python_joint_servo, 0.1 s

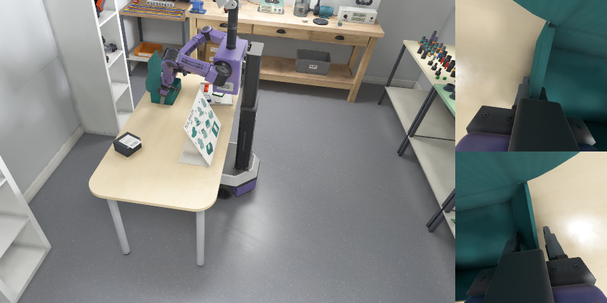R joints 88 42 69 104 -92 -74 88, 526 -154 42, 27 0 -96, 4 -100 1, 50. L joints 112 8 35 97 -76 -43 98, 515 79 20, 25 1 -97, 4 -100 0, 13. Torso joints 707. Base. Camera -255 1955 1315, 10 -74 -66, -98 -19 6
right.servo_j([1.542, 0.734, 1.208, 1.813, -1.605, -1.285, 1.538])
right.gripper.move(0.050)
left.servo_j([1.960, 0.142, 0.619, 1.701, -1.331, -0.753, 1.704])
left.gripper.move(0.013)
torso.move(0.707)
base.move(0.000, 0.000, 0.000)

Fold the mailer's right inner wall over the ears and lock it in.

right.servo_j([1.550, 0.688, 1.175, 1.788, -1.617, -1.346, 1.582])
left.servo_j([1.957, 0.134, 0.614, 1.697, -1.354, -0.741, 1.724])
left.gripper.move(0.004)
